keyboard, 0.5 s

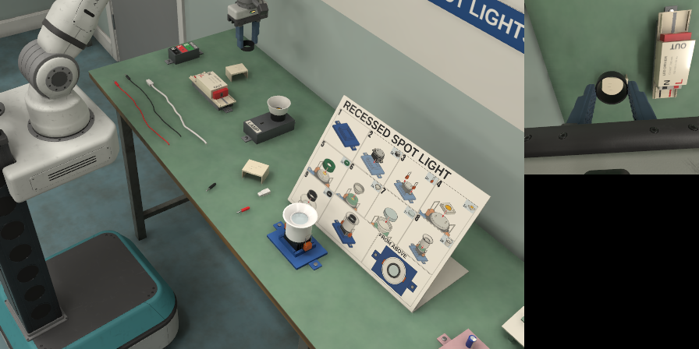R -11 932 1615, 1 100 0, -83 1 -56, 41. Camera 1086, 2 67 74, 100 -4 0

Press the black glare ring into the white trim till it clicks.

> d26 f1 s135 x10
